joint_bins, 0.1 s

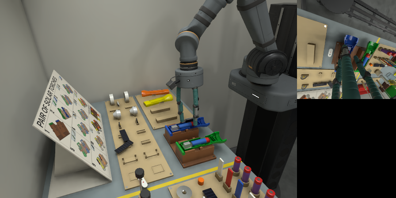R joints -49 67 18 127 3 46 79, 435 80 882, 0 17 -99, -85 51 9, 54. Torso joints 702. Base. Camera 768 640 1324, -25 -84 -48, -95 31 -6

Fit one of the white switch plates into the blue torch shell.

128 129 129 129 129 126 128 95 128 128 128 128
